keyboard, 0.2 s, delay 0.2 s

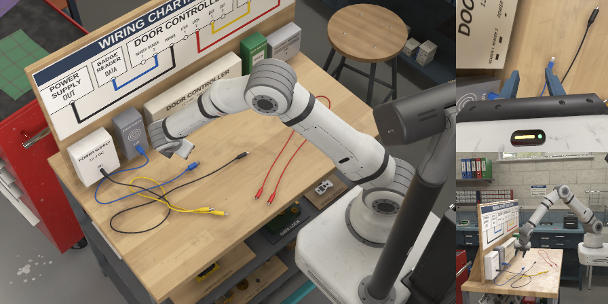R -178 1401 1020, 7 88 48, 84 21 -51, 46. Base. Camera 1517, -2 81 58, 100 3 0

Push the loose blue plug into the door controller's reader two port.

> d4 f19 s2 i3 e4 l7
